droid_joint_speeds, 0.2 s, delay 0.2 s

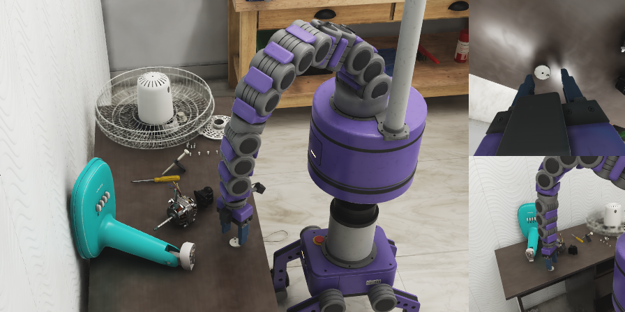R joints -25 20 -9 25 28 6 -25, 443 256 32, 0 0 -100, 63 -78 0, 56. Torso joints 128. Base. Camera 625 1702 1500, -10 -77 -63, -99 12 0

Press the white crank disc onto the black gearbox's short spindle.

[0.01, 0.01, -0.04, -0.01, -0.01, 0.01, 0.01, 0.41, 0.000, 0.000, 0.000, 0.00]
